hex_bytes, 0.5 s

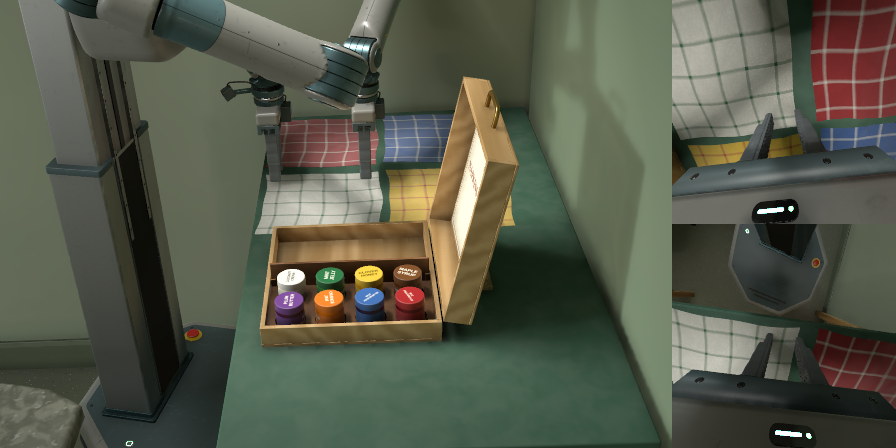R -182 926 1736, 0 100 0, 1 0 100, 41. L 15 925 1728, 0 100 0, 1 0 100, 40. Base. Camera 1751, -3 52 85, 100 5 0

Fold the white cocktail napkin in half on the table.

7FF7D584E800800800AEF7EF7D0856800800800B07800800800
